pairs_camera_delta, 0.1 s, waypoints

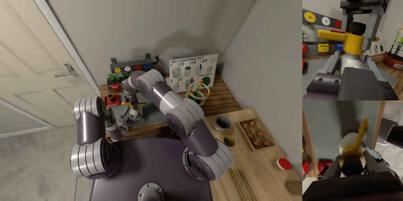R -123 26 884, 0 52 86, 41 78 -47, 62. L -130 64 915, 43 -83 36, 90 37 -22, 72. Base. Camera 953, 0 -52 -86

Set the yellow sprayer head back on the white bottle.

R: position x=+0 y=+2 z=+2 rotation rx=+0.0 ry=+14.7 rz=+23.3 grip=-10 | L: position x=+0 y=+3 z=+6 rotation rx=-2.1 ry=-0.6 rz=+0.1 grip=-4 | base forward=+0 left=+0 turn_left=+0.0
